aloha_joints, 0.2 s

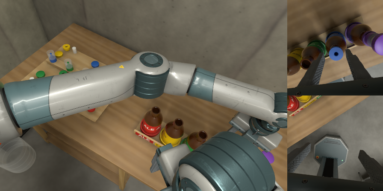R joints 104 18 -80 117 -71 96 -78, 443 -6 389, 0 0 -100, 0 -100 0, 128. L joints 84 9 -80 53 80 -93 67, 771 69 210, 0 0 -100, 41 -91 0, 56. Torso joints 800. Base. Camera 334 -6 848, 28 48 -83, 92 -37 10
[1.469, 0.159, -1.403, 0.926, 1.396, -1.627, 1.172, 0.43, 1.820, 0.306, -1.397, 2.046, -1.247, 1.679, -1.364, 1.00, 0.800, 0.000, 0.000, 0.000]

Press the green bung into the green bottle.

[1.493, 0.282, -1.373, 1.132, 1.425, -1.696, 1.265, 0.43, 1.820, 0.305, -1.398, 2.045, -1.247, 1.679, -1.363, 1.00, 0.800, 0.000, 0.000, 0.000]
